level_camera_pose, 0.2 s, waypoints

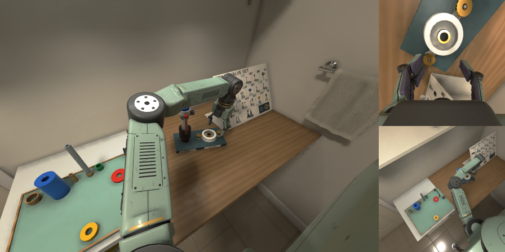R 141 487 569, -9 99 9, -72 -13 68, 78. Base. Camera 1342, 0 64 76, 100 0 0
R535622392491599509428487568078 B500500500

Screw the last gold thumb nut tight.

R530622387490599510428486568078
